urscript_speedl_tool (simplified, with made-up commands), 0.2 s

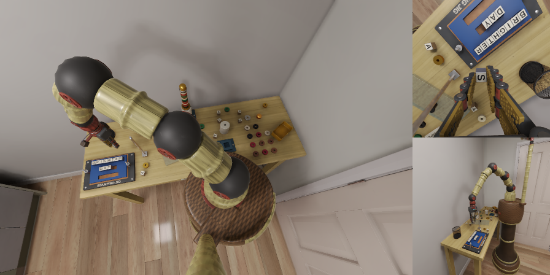R -506 891 387, 0 100 0, -90 0 43, 21. Camera 1070, 1 90 43, 100 -1 0

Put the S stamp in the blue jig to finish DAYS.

speedl(in_tool([0.106, 0.000, -0.013, 0.00, -0.02, 0.69]), a=5)
rq_move(229)
